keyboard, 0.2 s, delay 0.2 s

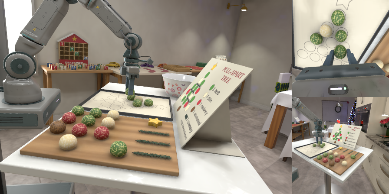R -56 227 849, 0 100 -1, 34 -1 -94, 40. Base. Camera 303, 3 28 96, 99 -10 0

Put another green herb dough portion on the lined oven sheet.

> a1 f9 w5 x1
